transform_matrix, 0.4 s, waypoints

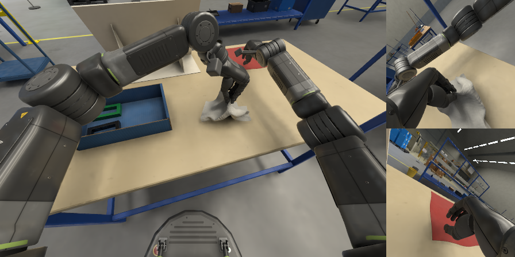R 874 -262 41, 50 -2 -87, 87 -4 50, 15, tips 15 32 124, 21 62 125, 4 62 126, -12 63 122, -27 65 109. L 547 -128 74, 1 -5 -100, -9 99 -5, 0, tips 16 -37 125, 21 -51 126, 4 -47 125, -13 -47 122, -27 -49 110. Base. Head 0 39. Camera 215 -1 373, 57 0 -82, 0 -100 0
right matrix: 0.049 0.865 0.499 0.874 0.999 -0.044 -0.021 -0.262 0.004 0.500 -0.866 0.041; gripper: 0.015; thumb: 0.015 0.032 0.124; index: 0.021 0.062 0.125; middle: 0.004 0.062 0.126; ring: -0.012 0.063 0.122; little: -0.027 0.065 0.109
left matrix: -0.996 -0.087 0.007 0.547 -0.087 0.995 -0.050 -0.128 -0.003 -0.051 -0.999 0.074; gripper: 0.000; thumb: 0.016 -0.037 0.125; index: 0.021 -0.051 0.126; middle: 0.004 -0.047 0.125; ring: -0.013 -0.047 0.122; little: -0.027 -0.049 0.110
base: 0.000 0.000 0.000
head: 0.000 0.682

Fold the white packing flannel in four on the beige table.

right matrix: 0.043 0.863 0.504 0.874 0.999 -0.039 -0.019 -0.262 0.003 0.504 -0.864 0.041; gripper: 0.016; ring: -0.012 0.064 0.122
left matrix: -0.996 -0.088 0.001 0.550 -0.088 0.995 -0.043 -0.124 0.003 -0.043 -0.999 0.118; thumb: 0.018 -0.068 0.111; index: 0.019 -0.032 0.118; middle: 0.005 -0.041 0.121
